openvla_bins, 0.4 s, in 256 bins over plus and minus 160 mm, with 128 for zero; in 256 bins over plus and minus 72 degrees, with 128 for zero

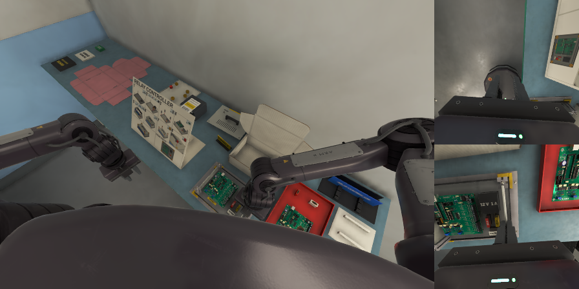R 118 254 621, -1 53 85, 78 54 -33, 1. L -334 121 625, 0 53 85, 73 -58 36, 30. Base. Head 10 58. Camera 742, 0 -53 -85

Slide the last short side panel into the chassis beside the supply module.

128 139 145 128 128 128 1 128 128 128 128 128 128 69 128 128 128 128 128
